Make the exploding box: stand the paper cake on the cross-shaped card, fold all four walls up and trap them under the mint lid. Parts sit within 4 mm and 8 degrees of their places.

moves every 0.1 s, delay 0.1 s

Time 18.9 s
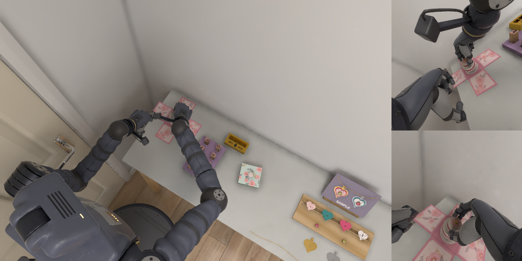C569 R481816391472594518533491594032t515523624i524570625m506570625r490541560l479540554e519763286 L451807373504600505448506415030t516484607i516422608m506456574r490460566l479461560e381806313

R500500500
hold
hold
hold
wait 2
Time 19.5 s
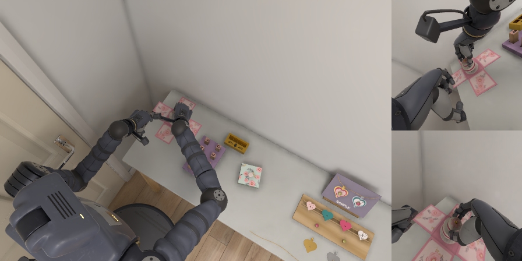C569 R481816391472594519533491594032t515523624i524570625m506570625r490541560l479540554e519763286 L451807373504600505448506415030t516484607i516422608m506456574r490460566l479461560e381806313

R501500499 L500500500
hold
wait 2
R500503499
R500506498
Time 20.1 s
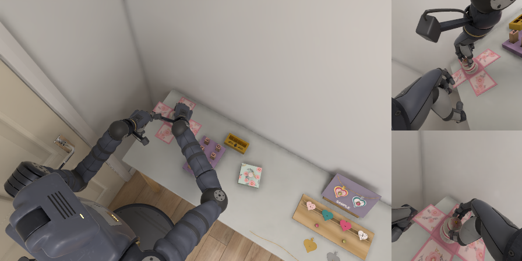C569 R481816391472594519533491594032t515523624i524570625m506570625r490541560l479540554e519763285 L451807373504600505448506415030t516484607i516422608m506456574r490460566l479461560e381806313

R501507499
R501506499
hold
R499501500
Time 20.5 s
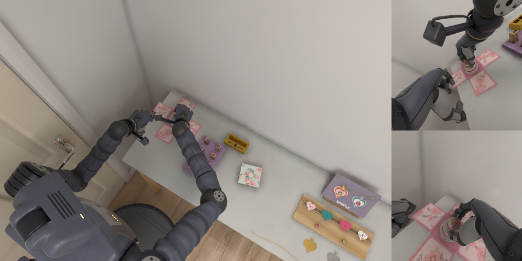C569 R481819390472594518533491594032t515523624i524570625m506570625r490541560l479540554e519765285 L451807373504600505448506415030t516484607i516422608m506456574r490460566l479461560e381806313

hold
hold
hold
Rt500503500i500498500m500498500
Rt501500500i500499500m500499500
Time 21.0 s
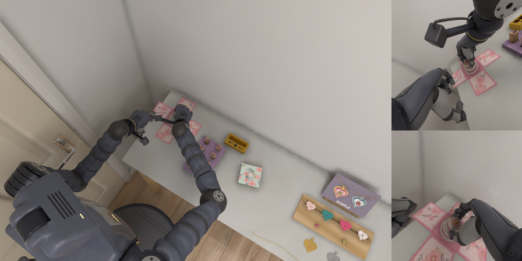C569 R481819390472594519533491594032t515523624i524570625m506570625r490541560l479540554e519765285 L451807373504600505448506415030t516484607i516422608m506456574r490460566l479461560e381806313

Rt500499500i500502500m500502500
Rt500498500i500503500m500503500
Rt500497500i500504500m500505500
Rt500493500i500507500m500507500r500500502l500500501
